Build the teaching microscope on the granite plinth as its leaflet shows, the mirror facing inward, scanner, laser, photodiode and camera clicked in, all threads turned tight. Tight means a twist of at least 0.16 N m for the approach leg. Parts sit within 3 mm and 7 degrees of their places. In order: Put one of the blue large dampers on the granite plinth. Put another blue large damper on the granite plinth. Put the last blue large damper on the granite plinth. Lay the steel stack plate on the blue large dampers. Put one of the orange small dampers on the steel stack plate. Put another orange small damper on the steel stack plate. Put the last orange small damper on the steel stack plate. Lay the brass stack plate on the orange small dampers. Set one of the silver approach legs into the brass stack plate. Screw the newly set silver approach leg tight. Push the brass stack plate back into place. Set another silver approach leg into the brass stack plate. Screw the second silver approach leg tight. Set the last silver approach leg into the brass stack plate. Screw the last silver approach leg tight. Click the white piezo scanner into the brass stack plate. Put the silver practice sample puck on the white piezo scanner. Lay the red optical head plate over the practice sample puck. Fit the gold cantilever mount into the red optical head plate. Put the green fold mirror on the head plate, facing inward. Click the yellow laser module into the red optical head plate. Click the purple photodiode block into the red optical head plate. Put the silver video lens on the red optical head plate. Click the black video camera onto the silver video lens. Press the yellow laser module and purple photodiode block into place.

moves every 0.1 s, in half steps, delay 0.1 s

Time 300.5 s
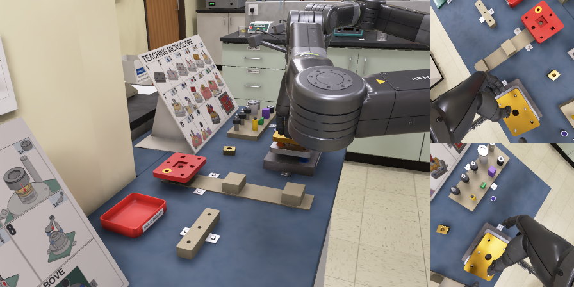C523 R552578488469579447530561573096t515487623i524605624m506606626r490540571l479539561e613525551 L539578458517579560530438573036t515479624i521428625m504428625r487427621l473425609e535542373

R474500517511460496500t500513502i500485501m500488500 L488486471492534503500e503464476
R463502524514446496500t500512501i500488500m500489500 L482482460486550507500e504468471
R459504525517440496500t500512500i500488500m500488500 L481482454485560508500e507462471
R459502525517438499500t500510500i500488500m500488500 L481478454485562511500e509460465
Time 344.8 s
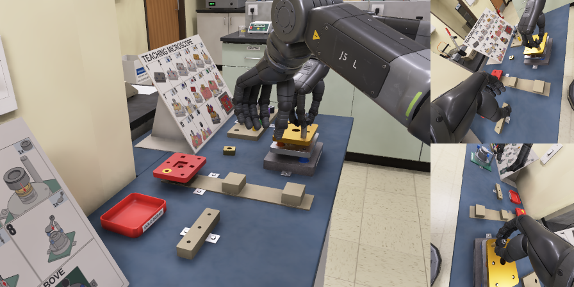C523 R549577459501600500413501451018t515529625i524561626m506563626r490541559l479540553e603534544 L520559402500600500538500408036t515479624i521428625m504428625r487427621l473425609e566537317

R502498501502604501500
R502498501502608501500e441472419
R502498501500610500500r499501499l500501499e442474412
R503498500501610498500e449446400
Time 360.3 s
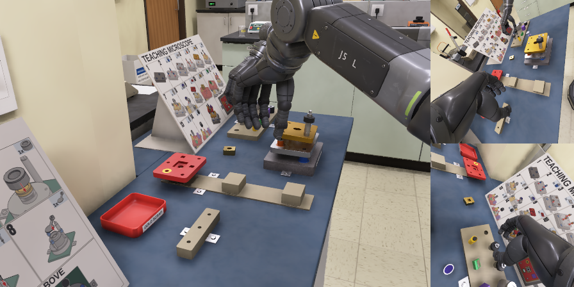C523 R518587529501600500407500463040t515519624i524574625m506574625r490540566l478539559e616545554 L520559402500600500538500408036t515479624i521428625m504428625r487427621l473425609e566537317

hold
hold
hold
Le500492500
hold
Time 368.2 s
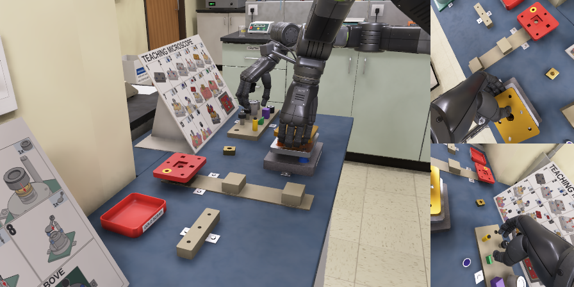C523 R529587522500600500408500460040t515519624i524574625m506574625r490540566l478539559e622544557 L541586463507584554537447577036t515479624i521428625m504427625r488427621l473425609e553488393

R578494435500496500500e541496517 L501496498
R578496435498494499500e533496513
R581496435 Li499503500
R578496438498496499500
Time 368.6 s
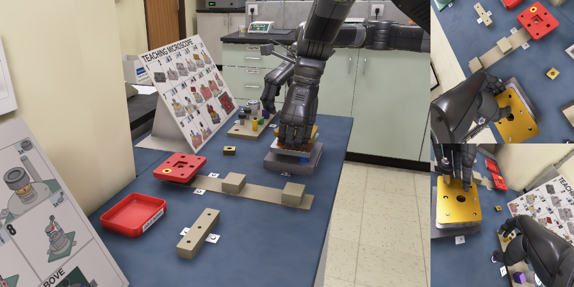C523 R545586509499600500410500457040t515519624i524574625m506574625r490540566l478539559e631544562 L541586463507584554537448577036t515479624i521428625m504427625r487427622l473425609e553488393

R569494446500496500500
R555496455501496498500 Lm500501500r501502499
R540496466
R525498477498498499500 Li501503499
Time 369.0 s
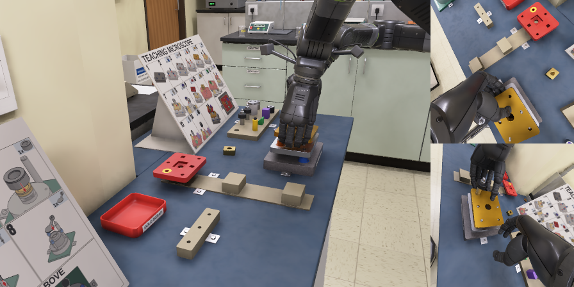C523 R559586498499600500411500455040t515519624i524574625m506574625r490540566l478539559e637544563 L541586463507584554537448577036t515479624i520428626m504427625r487427621l473425609e553489393

R513508488
R507516495 Lm500501500r500501500
R501516498
R501510498
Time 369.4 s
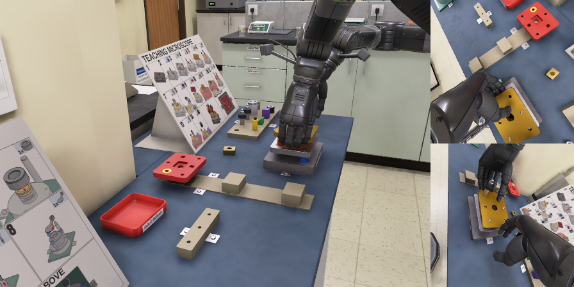C523 R561588496500600500411500455040t515519624i524574625m506574625r490540566l478539559e638545564 L541586463507584554537448577036t515479624i521428625m504428625r488427621l473425609e553489393

hold
Lr500501500
hold
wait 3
R498498496
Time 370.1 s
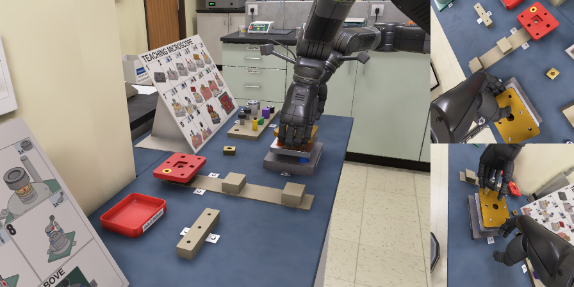C523 R561589496500600499411500455040t515519624i524574625m506574625r490540566l478539559e638545564 L541586463507584554537448577036t515479624i521428625m504428625r488427621l473425609e553489393

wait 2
Lm500501500
Lr500501501
hold
R500496494
R499496492 Li500503500
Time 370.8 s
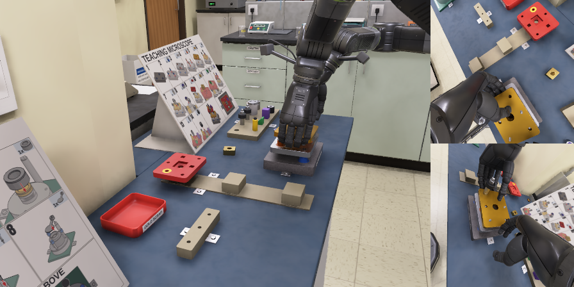C523 R561589496500600500411500455040t515519624i524574625m506574625r490540566l478539559e637545563 L541586463507584554537448577036t515479624i521428625m504428625r488427622l473425609e553489393

R498498493 Lr500501499
R498498493
R498498493 L500496500
R500498494
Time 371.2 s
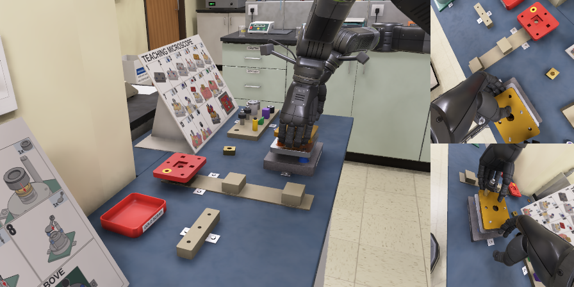C523 R560589495500600499411500455040t515519624i524574625m506574625r490540566l478539559e636546563 L541586463507584554537448577036t515479624i521428626m504428625r488427622l473425609e553489393

L501496498
hold
Ri499501501
hold
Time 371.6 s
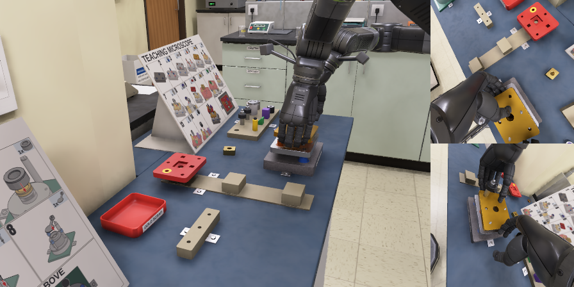C523 R560589494500600499411500455040t515519624i524574625m506574625r490540566l478539559e635546563 L541586463507584554537448577036t515479624i521428626m504428625r487427622l473425609e553489393

R500498497 Li500503499
Ri500501500 Lr500502499
R500498494
R500498494i501502500
R498498493
hold
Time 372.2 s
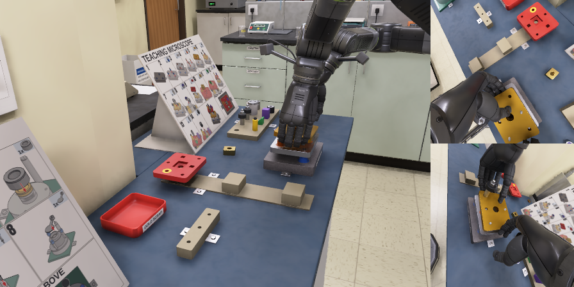C523 R560589494500600500411500455039t515519624i523572625m506574625r490540566l478539559e635546563 L541586463507584554537448577036t515479624i521428625m504428625r487427621l473425609e553489393

Ri501504500
Ri501505500
Ri501506500
Lm500501499r500502500
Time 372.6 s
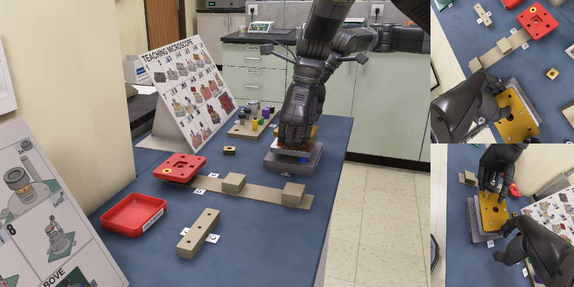C523 R560589494500600500411500455039t515519624i523572625m506574625r490540566l478539559e634546563 L541586463507584554537448577036t515479624i521428625m504428625r487427621l473425609e553489393

R501498493i502507501 Li499503499
R499498492
R499498489i502507501 L501496496
R499498489i502508501 Li500504500m500502500
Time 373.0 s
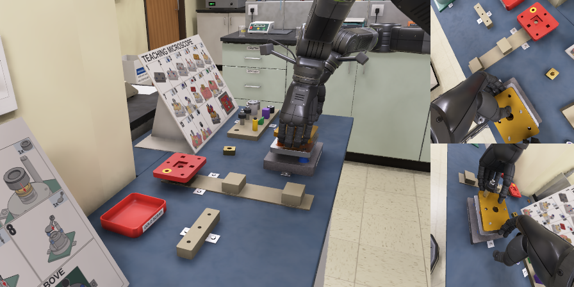C523 R559589494500600500411500455039t515519624i523572625m506574625r490540566l478539559e634546563 L541586463507584554537448577037t515479624i520427625m504427625r487427622l473425609e553489393

R499498489e491492498
Ri502509501 L501496498
hold
Ri502510501 Li501505499
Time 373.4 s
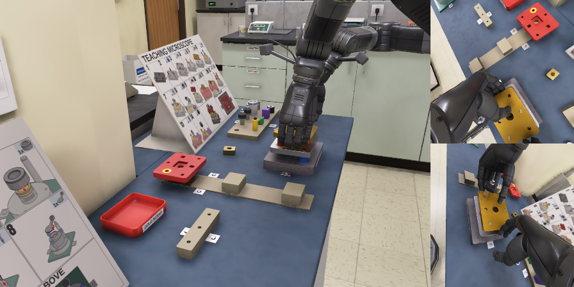C523 R559589493500600500411500455039t515519624i523572625m506574625r490540566l478539559e633545562 L540586463507584554537448577037t515479624i520427626m504427625r487426622l473425609e553489392

Lr501503500
R501498493i502510501 L501498498501502498500
R502498494i502511501
L501500498503500497500r500503499
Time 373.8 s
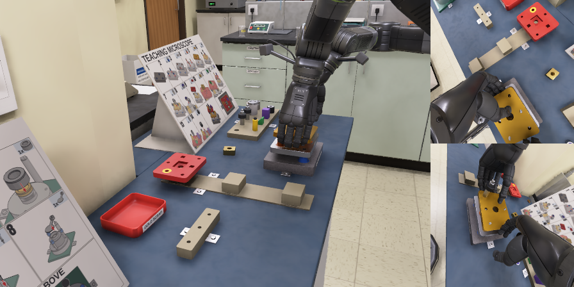C523 R559589493500600500411500455039t515519624i523573626m506574625r490540566l478539559e633545562 L541586463508584554538447576036t515479624i521428625m504428625r488427622l473425609e553489392

L501500498504500495500
R501498496 L500500500504500495500
R503500497i503510500 L498500499504500495500
R503500500 L500500497502500494500i499505500
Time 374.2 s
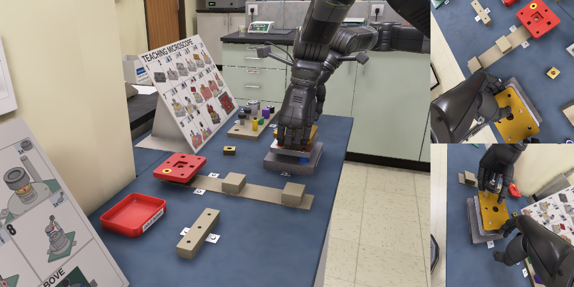C523 R559589493500600500411500455040t515519624i524575626m506574625r490540566l478539559e634545563 L540587463510582556536445575036t515479624i522428625m504428625r488428622l473425609e552490391

R503500500 L501502498502500494500
R503500500i501507500 L500502500504500495500m500499500
R503500503i501505500 L498502499504500495500
R503500503 L500500497502500494500i500504499
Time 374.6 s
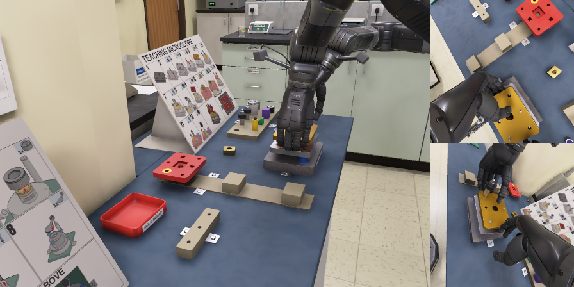C523 R560589494500600499411499455042t515519624i525579626m506574625r490540566l478539559e635545563 L540588463513581558534442574036t515479624i521428626m504428625r488428621l473425609e550492389

R503500503i500502500 L501498498502500494500
Ri500499500 L501498498r500501500
Ri499498500 Li500503499
Ri499495500
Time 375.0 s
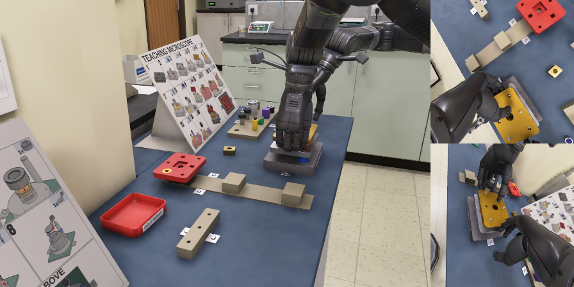C523 R560589495500600499411500455043t515519624i525581626m506574625r490540566l478539559e636545563 L540588463516579559532440573036t515479624i521429626m504428625r488428622l473425609e549494387

Ri499495500
R500496500i499496500 Li500503499
R492488506500498500500 L498498493
R480480517 L498498487
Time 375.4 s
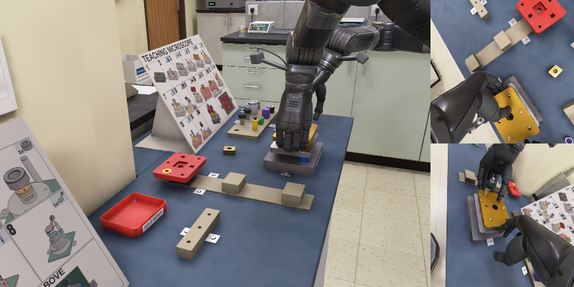C523 R560589495500600500411500454041t515519624i524575626m506574625r490540566l478539559e636545563 L540588463516579559532440573036t515479624i521428625m504428625r488428622l473425609e549494387

R458482533500496500500i500499500 L496494483i500502499
R441490547500492500500 L496490483i500501500r500499500
R429496557500490500500 L496486486
R425500562502490501500 L495480485500502500500i500498501
